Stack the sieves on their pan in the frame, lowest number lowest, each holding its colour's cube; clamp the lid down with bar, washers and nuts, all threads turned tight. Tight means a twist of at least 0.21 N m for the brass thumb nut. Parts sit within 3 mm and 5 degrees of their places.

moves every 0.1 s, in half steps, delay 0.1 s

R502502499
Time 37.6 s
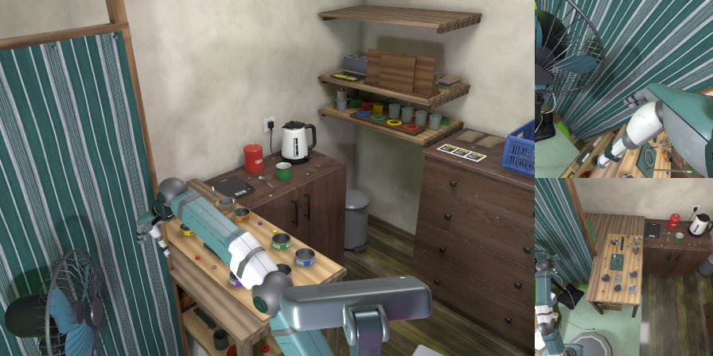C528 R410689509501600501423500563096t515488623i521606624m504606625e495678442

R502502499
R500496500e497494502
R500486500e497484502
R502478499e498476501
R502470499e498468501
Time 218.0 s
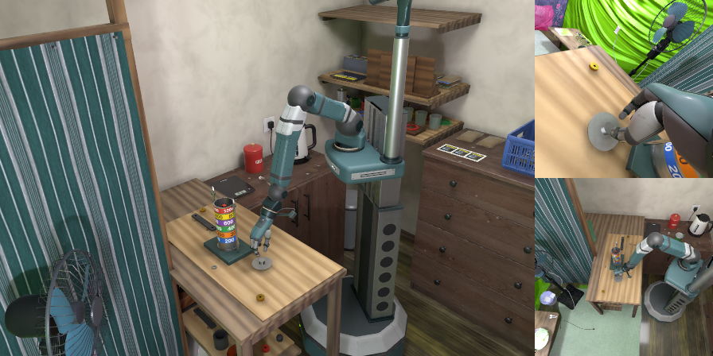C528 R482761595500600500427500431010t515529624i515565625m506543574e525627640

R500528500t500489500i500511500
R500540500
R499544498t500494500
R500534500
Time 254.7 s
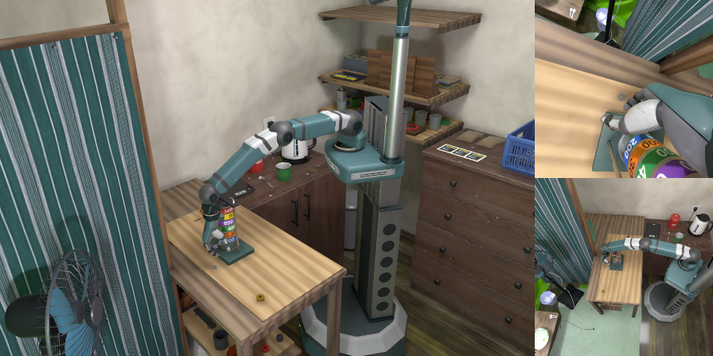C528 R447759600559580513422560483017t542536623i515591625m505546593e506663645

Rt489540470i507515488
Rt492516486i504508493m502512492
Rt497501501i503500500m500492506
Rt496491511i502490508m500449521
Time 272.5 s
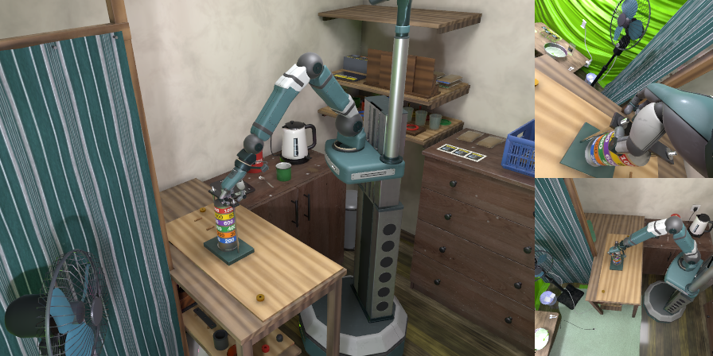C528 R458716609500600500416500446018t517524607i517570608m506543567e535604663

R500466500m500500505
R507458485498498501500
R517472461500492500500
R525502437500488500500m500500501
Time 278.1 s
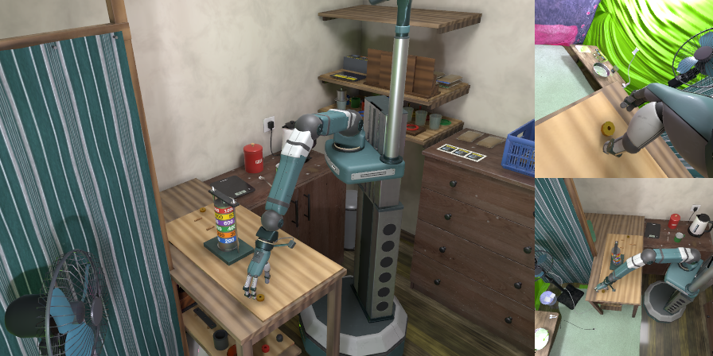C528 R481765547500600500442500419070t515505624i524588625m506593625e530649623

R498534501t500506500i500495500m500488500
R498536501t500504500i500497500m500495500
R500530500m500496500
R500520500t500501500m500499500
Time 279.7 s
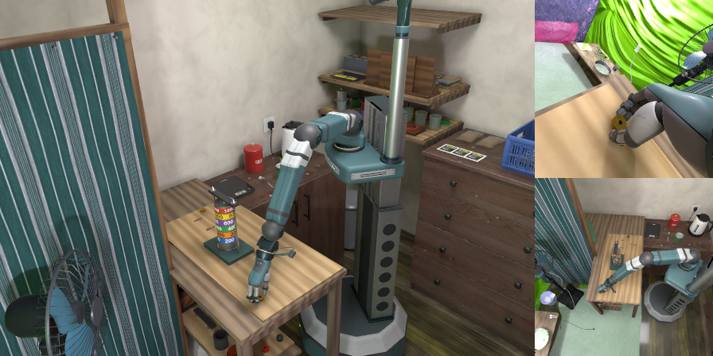C528 R481775547500600500442500419028t516524624i524567625m506568625e529657622

Rt499504500i500499500m500495500
Rt500499500i500501500m500498500
Rt500507498i499496499m500498499
Rt501514496i499492498m500495497
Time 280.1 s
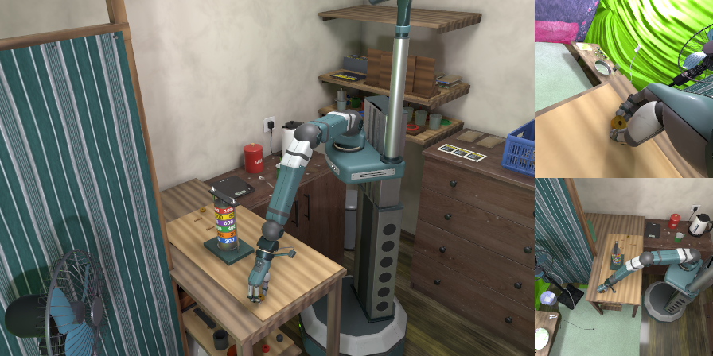C528 R481774547500600500442500419024t515525625i524565626m506564626e529657622

Rt501512497i499494498m500496498
R500496500t501512497i499493498m500495498
R500490500t501513497
R499474503m500494498
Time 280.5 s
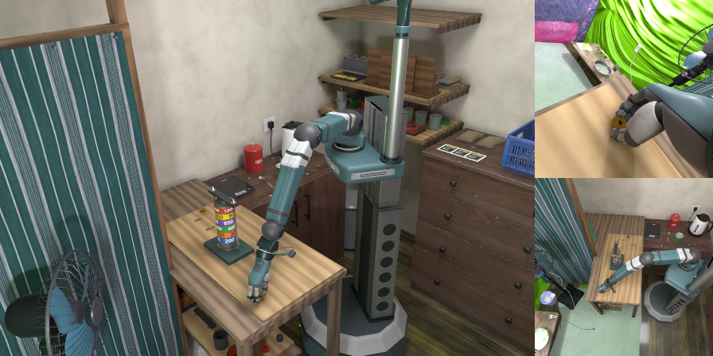C528 R481774547500600500442500419022t515527624i524564625m506563625e529657622

R498456508t501514497i499492498
R492432520500502500500
R486418536500506500500t501514496
R481414550500508500500t502516495i498491497m500493497
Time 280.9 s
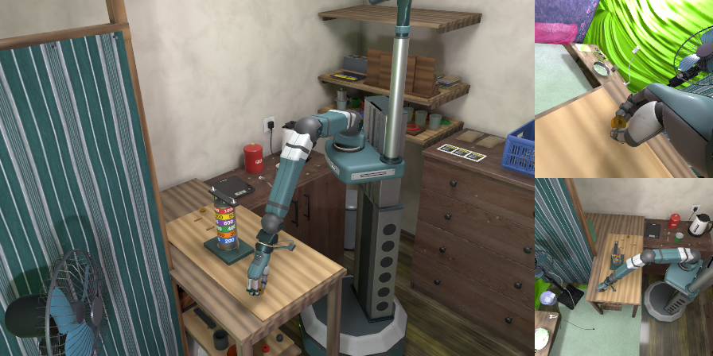C528 R480766549500600500441500419021t515527624i524564625m506563625e530649624

R478418556502508499500t502518495i498490497
R475422559502510499500m499492497
R474422561502510499500
R474424564500510500500
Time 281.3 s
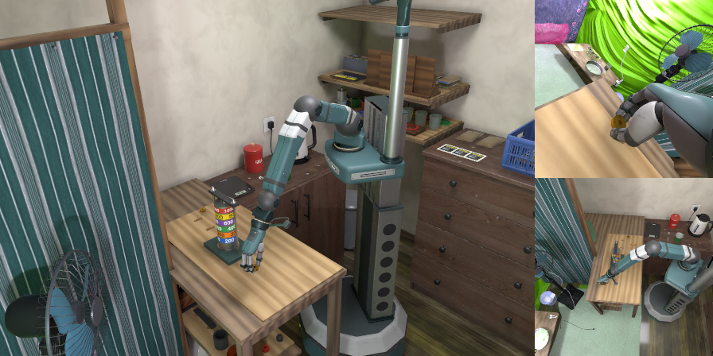C528 R476748560500600500436500423021t515528624i524564625m506563625e530632632

R474424564500510500500
R474426564502510499500
R474426564502512499500
R472426565500512500500
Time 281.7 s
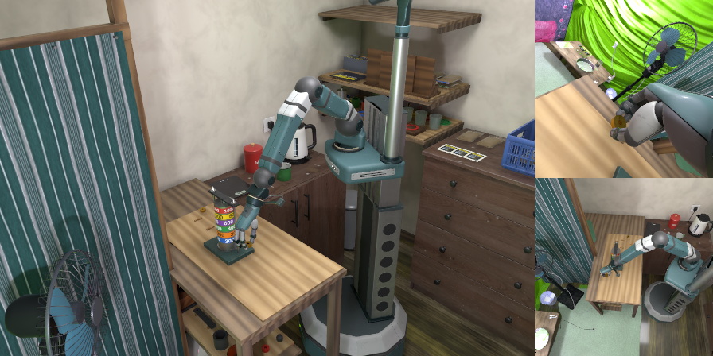C528 R471733573500600500431500428021t515528624i524564625m506563625e532618642

R472426568500512500500
R473430570502512499500
R471432571502512499500
R470436574500514500500
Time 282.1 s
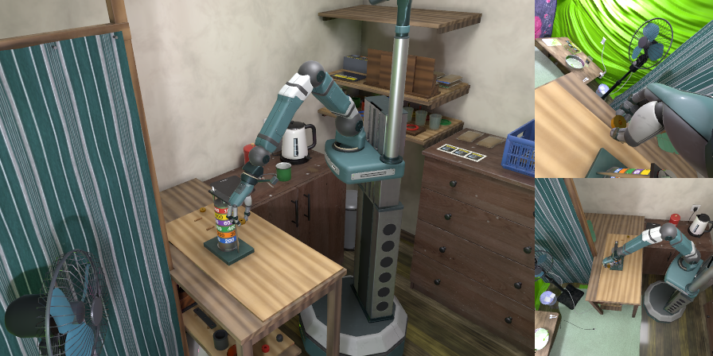C528 R466717587500600500425500434021t515528624i524564625m506563625e536608653

R471440578500514500500
R473454577502514499500
R478470571502512499500
R483490550500510500500
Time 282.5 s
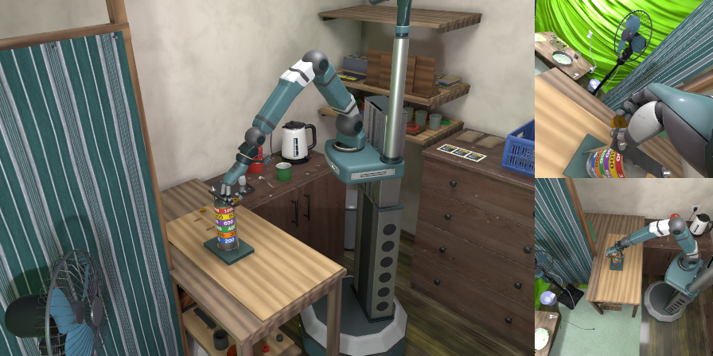C528 R461706600500600499419499441021t515528624i524564625m506563625e540601663

R488506532500506500500
R494508516
R497504507
hold
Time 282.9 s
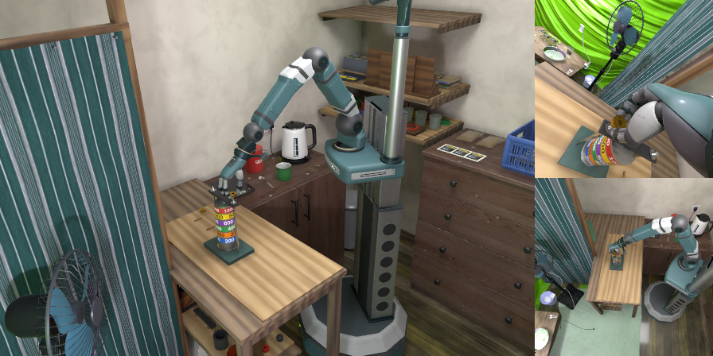C528 R459705609500600500416500446021t515528624i524564625m506563625e540599666

hold
hold
R500504500
R500508500
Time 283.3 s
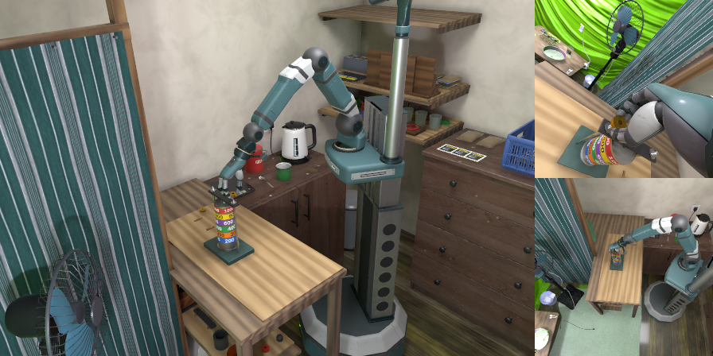C528 R458705610500600500416500446021t515528624i524564625m506563625e540599666

R500510500
R500508500
R500508500
R500508500
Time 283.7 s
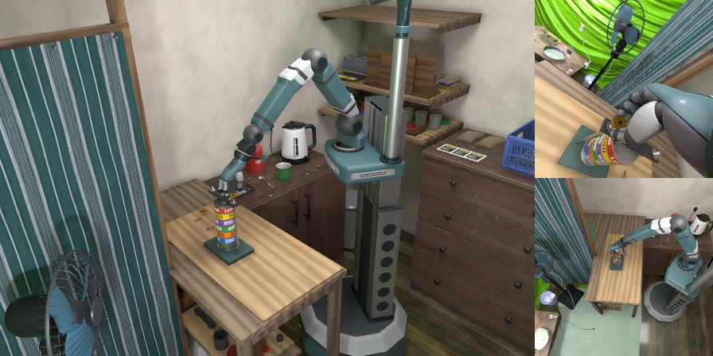C528 R458707610500600500416500446021t515528624i524564625m506563625e540600666

R500508500
R500506500
R501506502
R501506502
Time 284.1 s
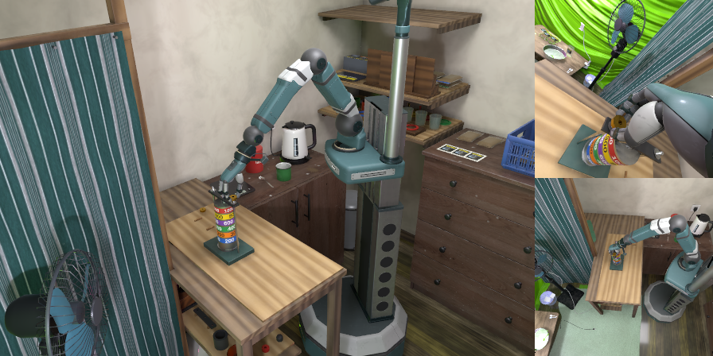C528 R458708610500600500416500446021t515528624i524564625m506563625e539601665

R500506500
R500506500
R500504500
R500504500
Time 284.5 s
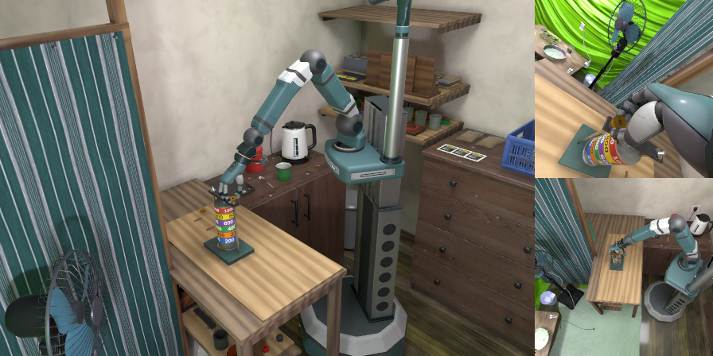C528 R458710610500600500416500446021t515528624i524564625m506563625e538601665

hold
R503504501
hold
R500500500
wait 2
